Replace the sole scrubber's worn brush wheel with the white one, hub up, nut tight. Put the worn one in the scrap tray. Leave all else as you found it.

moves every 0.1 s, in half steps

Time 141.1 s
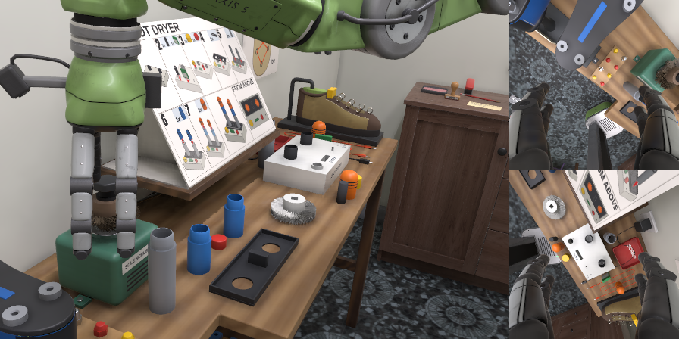C523 R528542553495600493435502576126t518426647i518574647m482574647r482426647e601501532 L465559362496600503477496597126t518574647i518426647m482426647r482574647e535510397

R504498500 L504498500t500499500i500501500m500501500r500499500
R506498498501492502500t500506500i500494500m500494500r500506500 L506498509499502503500t500494500i500506500m500506500r500494500
R507500495501482504500t500512500i500489500m500489500r500511500 L509496522500504504500t500488500i500512500m500512500r500488500
R509502490505464507500i500489500m500489500r500511500 L511496543499506507500t500488500i500512500m500512500r500488500
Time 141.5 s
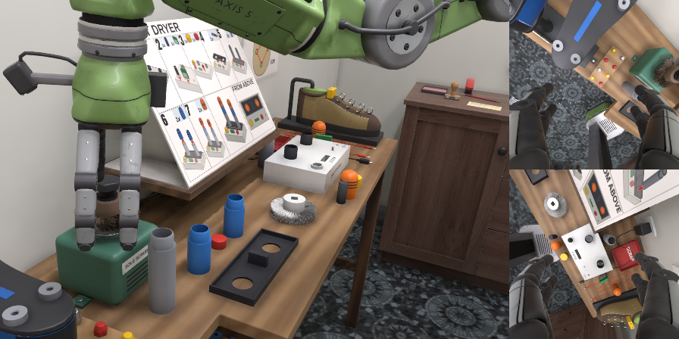C523 R528542553494600494428500569115t518435647i518566647m482566647r482434647e602501531 L466559365494600502479496598115t518565647i518435647m482435647r482565647e536513399

R512506487506446510500t500509499i500489499m500489499r500511499 L513496564496508512500t500491500i500511500m500511500r500489500
R515508483509428511500t500506500i500489500m500489500r500511500 L517496584495512515500t500494500i500511500m500511500r500489500
R517508482513416512500t500506500i500489500m500489500r500511500 L520496598494514517500t500495500i500511500m500511500r500489500
R518508480516410513500t500506500i500488500m500488500r500512500 L520496604493516520500t500495500i500511500m500511500r500489500
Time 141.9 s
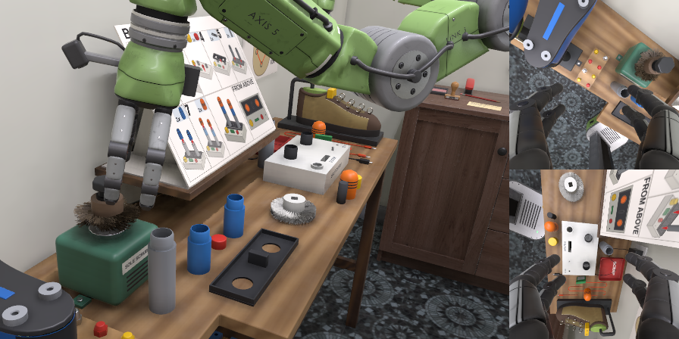C523 R530544549488599497403488520094t518443647i518553647m482553647r482447647e606507528 L469558383481598499488499599093t518557647i518448647m482448647r482552647e544528409

R516510476516408513500t500506500i500489500m500489500r500511500 L520498604493516520500t500494500i500511500m500511500r500489500
R514510477518408512500t500507500i500489500m500489500r500511500 L520496602492516518500t500493500i500511500m500511500r500489500
R514510477522408511500t500508500i500495500m500495500r500505500e529518480 L520498602493516516500t500492500i500511500m500511500r500489500
R515510479523408510500t500509500i500495500m500495500r500505500e531518481 L520498604495516515500t500491500i500512500m500512500r500488500
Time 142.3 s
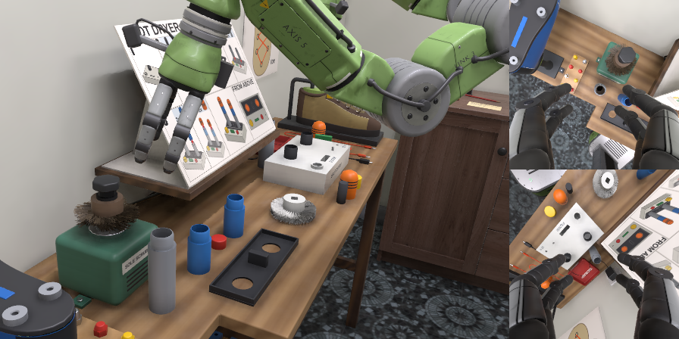C523 R532546544480598500414482452074t518452647i518542647m482542647r482458647e613512523 L472558405468595496500504600072t518548647i518460647m482460647r482540647e554539422

R514510477523410510500t500509500e531518481 L524496602495516515500t500491500i500511500m500511500r500489500
R517512478527410508500t500501500i500492499m500492499r500508499e531520481 L528498601496516512500t500491500i500505500m500505500r500495500
R517510478529410508500t500512499i500478496m500478496r500522496e533516480 L530496600496514512500t500490500i500505500m500505500r500495500
R515510479529412508500t500501500i500499500m500499500r500501500 L531498598498514512500t500489500
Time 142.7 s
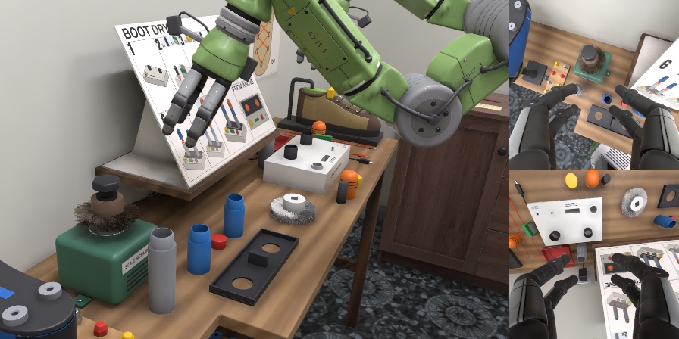C523 R535548540472596504465493407052t518461646i518529645m482529645r482471645e621516519 L477557427458591497510508599052t518537647i518468647m482468647r482532647e564546431

R514510477531412507500t500502500i500506501m500506501r500494501 L533498597499516509500t500493499i500514497m500514497r500486497
R514510477535412505500 L537498597500516506500t500498500i500501500m500501500r500499500
R515510479536412505500 L539496596502516506500t500495499i500505499m500505499r500495499
R515510479536412505500 L540496594504516505500t500498500i500494501m500494501r500506501
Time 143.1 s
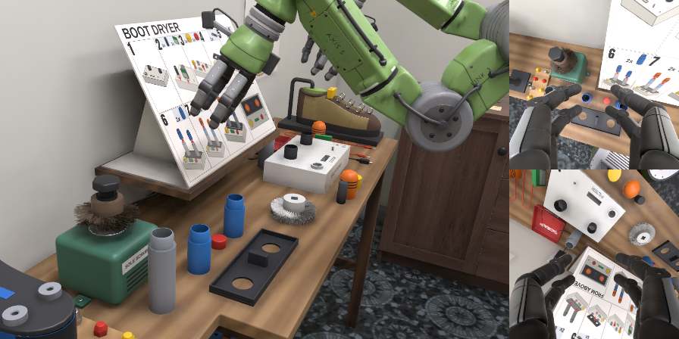C523 R537551535465593507529518406063t518460647i518539647m482539647r482461647e629520515 L485557448453588502521509597040t518530646i518474646m482474646r482526646e573550438

R517510478538414504500 L543496595506516504500
R515510479542416502500 L545496594506516504500t500501500
R514510477544414502500 L546496593506518504500
R514510477544416502500e536508488 L546498592507518501500
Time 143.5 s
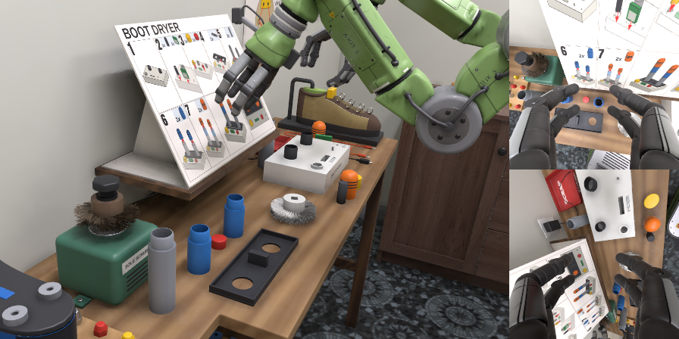C523 R540553530457590511576542451064t518460647i518540647m482540647r482460647e636524512 L494556468451586511532506594044t518530646i518470646m482470646r482530646e580552441

R515512479546416501500e540506486 L546498592507516501500e517508515
R515510479548418500500 L546496592508516503500e515510516
R517512478549420498500 L546496593508516503500e515508516
R515510479551420499500 L546496593508516503500e515504516
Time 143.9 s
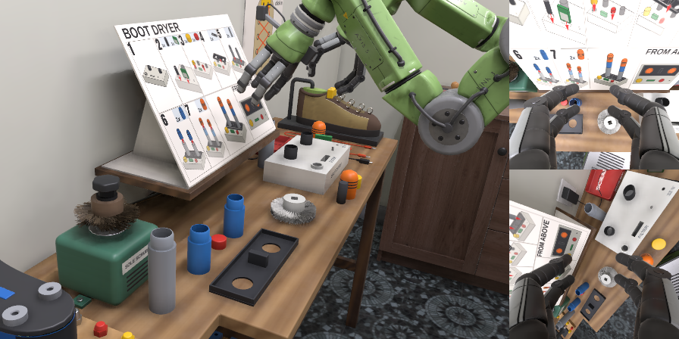C523 R542555526451586515586547519064t518460647i518540647m482540647r482460647e645526509 L504556488451585520543503590044t518530646i518470646m482470646r482530647e584553445

R515510479551420499500 L547496591506516504500e513506516
R514510477552422496500e531522492 L544496583506516504500e506502510
R514510477554424495500 L540496577506514504500
R513510480552430496500 L530498559506512504500
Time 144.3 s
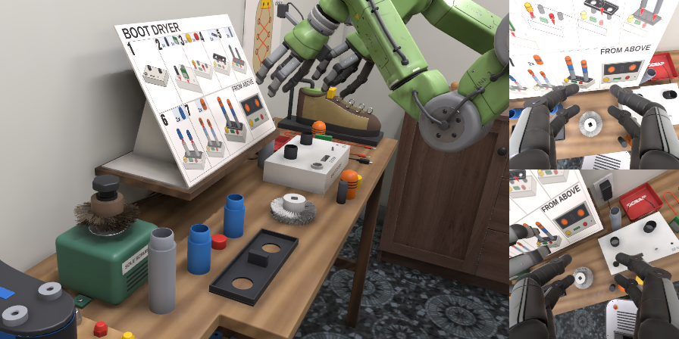C523 R544557522445582517563528572064t518460647i518540647m482540647r482460647e652529507 L512556504451583528551501586044t518530646i518470646m482470646r482530647e586554448

R512510482548438496500 L521498541
R509506485538452498500 L513498523503504501500
R507504491525468498500 L506498509
R504502494514482498500
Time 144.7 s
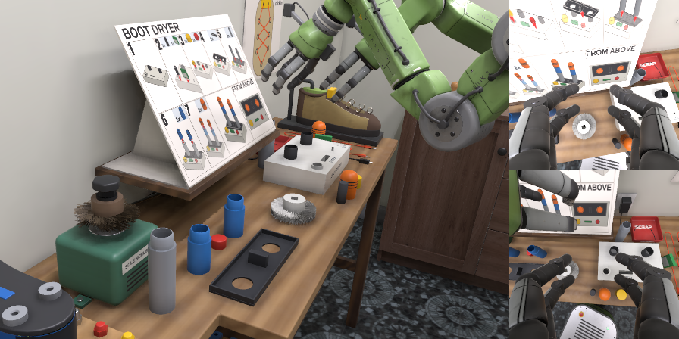C523 R546559519440578519533503594064t518460647i518540647m482540647r482460647e658530506 L515555510451581531554501584044t518530646i518470646m482470646r482530647e587554449

hold
hold
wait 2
R504498499
R506496498 L504498499
